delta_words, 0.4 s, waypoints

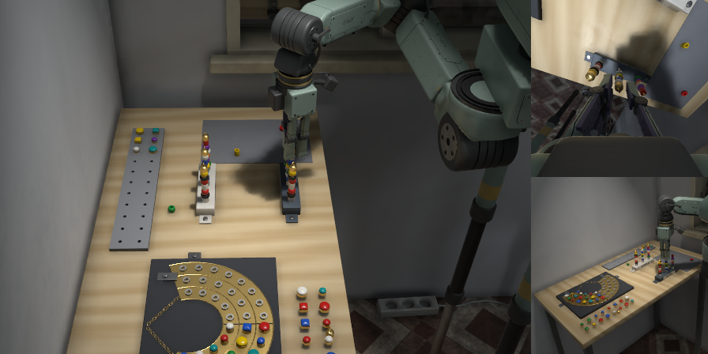R 65 808 1041, 0 100 0, -39 0 92, 22. Camera 1731, 1 65 76, 100 -2 0

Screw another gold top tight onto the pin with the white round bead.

R near 1 ccw 16 close 22
